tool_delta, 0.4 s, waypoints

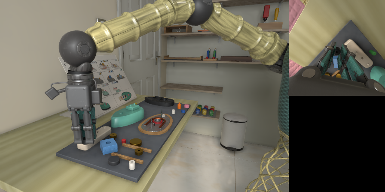R -164 230 459, -1 100 0, -4 0 100, 16. Camera 306, 0 25 97, 100 0 0

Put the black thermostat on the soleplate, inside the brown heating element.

R434556473500500460494
